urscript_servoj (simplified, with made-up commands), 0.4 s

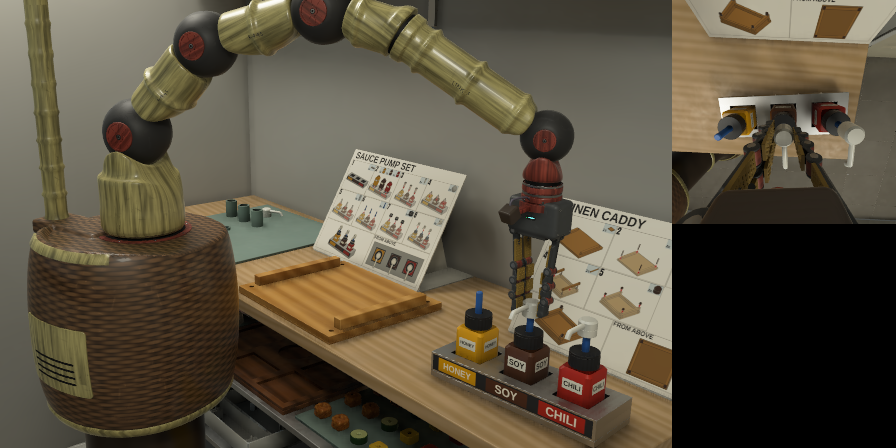R joints 74 43 21 58 0 58 -61, 240 -714 181, 0 1 -100, -22 -98 -1, 28. Torso joints 345. Base. Camera -937 -1148 664, 78 56 -28, 58 -82 0
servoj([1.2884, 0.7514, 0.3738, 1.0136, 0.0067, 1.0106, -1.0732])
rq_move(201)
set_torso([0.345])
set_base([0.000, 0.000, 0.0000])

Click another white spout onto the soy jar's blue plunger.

servoj([1.2879, 0.7331, 0.3783, 1.0282, 0.0049, 1.0029, -1.0718])
rq_move(219)
